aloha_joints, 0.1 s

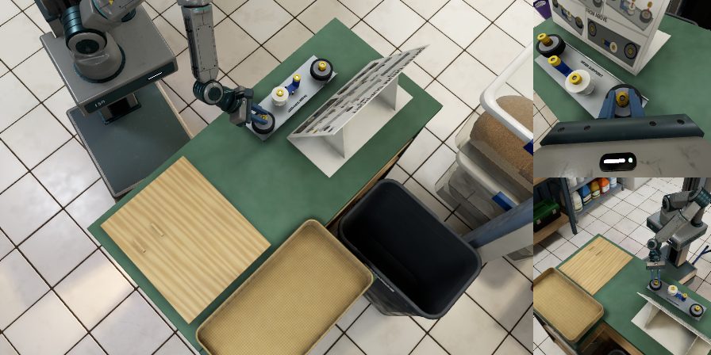R joints -73 48 -52 124 126 53 55, 501 347 73, 40 61 -69, 83 -56 -1, 22. Torso joints 491. Base. Camera 1082 -72 1486, -27 21 -94, 53 84 4
[-1.275, 0.834, -0.905, 2.164, 2.207, 0.923, 0.957, 0.20, 0.491, 0.000, 0.000, 0.000]

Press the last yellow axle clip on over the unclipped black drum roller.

[-1.275, 0.829, -0.908, 2.164, 2.200, 0.921, 0.960, 0.34, 0.492, 0.000, 0.000, 0.000]
